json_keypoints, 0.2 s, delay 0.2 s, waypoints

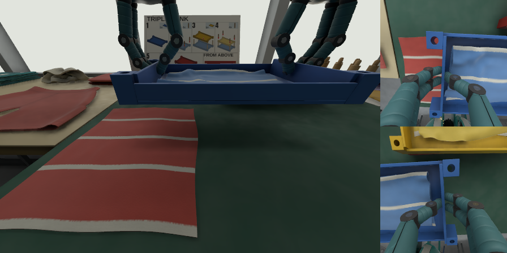R 444 -192 117, 1 0 -100, 0 -100 0, 0, tips 0 -9 144, 12 7 146, -12 7 146. L 441 62 116, 0 1 -100, 0 -100 -1, 0, tips 0 7 145, 12 -9 146, -12 -9 146. Base. Head 0 32. Camera 187 0 145, 85 0 -53, 0 -100 0
{"right": {"points": [442.7, -191.5, 236.7, 443.7, -181.7, 116.7, 443.8, -201.7, 116.8], "thumb": [0.0, -8.9, 144.5], "index": [11.5, 7.5, 146.4], "middle": [-11.5, 7.4, 146.5]}, "left": {"points": [441.3, 61.5, 236.1, 441.1, 52.3, 116.1, 441.2, 72.3, 116.2], "thumb": [0.0, 7.3, 144.5], "index": [11.5, -9.1, 146.4], "middle": [-11.5, -9.0, 146.3]}, "base": [0.0, 0.0, 0.000], "head": [0.001, 0.558]}

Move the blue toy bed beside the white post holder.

{"right": {"points": [438.3, -226.7, 230.7, 437.7, -216.6, 110.8, 437.7, -236.8, 110.7], "thumb": [0.0, 9.5, 134.7], "index": [11.5, -8.4, 138.2], "middle": [-11.5, -9.4, 138.3]}, "left": {"points": [435.4, 24.3, 231.1, 435.2, 14.3, 111.1, 435.2, 34.3, 111.1], "thumb": [0.0, -10.8, 134.2], "index": [11.5, 6.9, 138.9], "middle": [-11.5, 6.8, 138.5]}, "base": [0.8, -0.9, 0.000]}
